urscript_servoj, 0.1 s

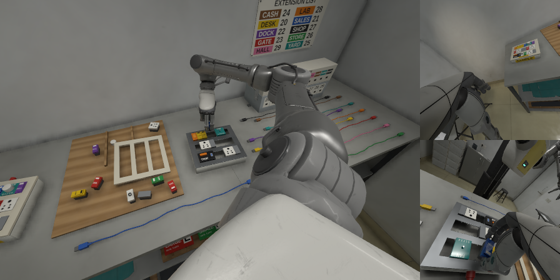R joints 31 76 -31 81 115 -103 -113, 479 -556 108, 0 1 -100, -55 84 1, 41, tips 14 21 134, 26 78 135, 6 78 135, -11 46 60. L joints 35 138 -59 133 103 -19 18, 406 561 310, 0 0 -100, -100 0 0, 104, tips 9 10 133, 25 -112 135, 6 -113 135, -11 -113 131. Torso joints 782. Base. Head -52 46. Camera 102 -65 642, 42 -55 -72, -79 -61 0
servoj([0.5388, 1.3319, -0.5351, 1.4161, 2.0023, -1.8010, -1.9733]) # right
rq_move(155) # right
set_thumb([0.014, 0.021, 0.134]) # right
set_index([0.026, 0.078, 0.135]) # right
set_middle([0.006, 0.078, 0.135]) # right
set_ring([-0.011, 0.046, 0.060]) # right
servoj([0.6191, 2.4012, -1.0375, 2.3167, 1.7959, -0.3391, 0.3173]) # left
rq_move(0) # left
set_thumb([0.009, 0.010, 0.133]) # left
set_index([0.025, -0.112, 0.135]) # left
set_middle([0.006, -0.113, 0.135]) # left
set_ring([-0.011, -0.113, 0.131]) # left
set_torso([0.782])
set_base([0.000, 0.000, 0.0000])
set_head([-0.9163, 0.8011])

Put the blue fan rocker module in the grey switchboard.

servoj([0.5864, 1.3433, -0.6277, 1.4268, 1.9827, -1.8455, -2.1117]) # right
rq_move(191) # right
set_thumb([0.013, 0.033, 0.132]) # right
set_index([0.025, 0.073, 0.134]) # right
set_middle([0.007, 0.072, 0.133]) # right
set_ring([-0.011, 0.046, 0.061]) # right
set_base([0.000, 0.000, -0.0003])
set_head([-0.9143, 0.8008])
